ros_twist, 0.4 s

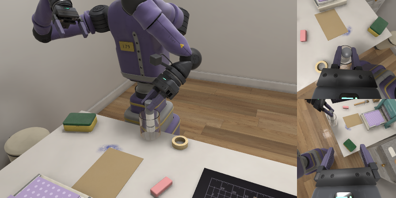R 327 -71 285, 40 66 -64, 92 -32 25, 68. L 371 205 110, 67 -46 -58, -56 -83 0, 24. Camera 884 492 459, -76 -42 -49, -46 89 -6

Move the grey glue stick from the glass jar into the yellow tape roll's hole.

right_twist: {linear: {x: 0.000, y: -0.001, z: 0.000}, angular: {x: 0.00, y: 0.00, z: 0.00}}
right_gripper: {position: 0.068}
left_twist: {linear: {x: 0.003, y: 0.043, z: 0.174}, angular: {x: 0.00, y: -0.01, z: 0.15}}
left_gripper: {position: 0.000}
